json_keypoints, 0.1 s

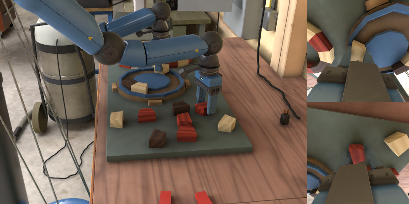R 646 -130 51, 0 0 -100, 31 -95 0, 57. L 528 174 76, 0 0 -100, -51 -86 0, 38. Base. Camera 358 -1186 657, 9 87 -48, 99 -10 -1
{"right": {"points": [646.0, -129.3, 171.2, 633.6, -93.0, 51.1, 657.5, -166.6, 51.3]}, "left": {"points": [527.7, 174.3, 196.3, 513.0, 149.1, 76.3, 542.5, 199.4, 76.3]}, "base": [0.0, 0.0, 0.000]}

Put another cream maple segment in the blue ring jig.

{"right": {"points": [645.2, -128.9, 169.2, 633.0, -92.6, 49.1, 656.9, -166.1, 49.4]}, "left": {"points": [526.5, 174.0, 181.6, 521.6, 165.0, 61.6, 532.1, 182.9, 61.7]}, "base": [0.0, -0.1, 0.000]}
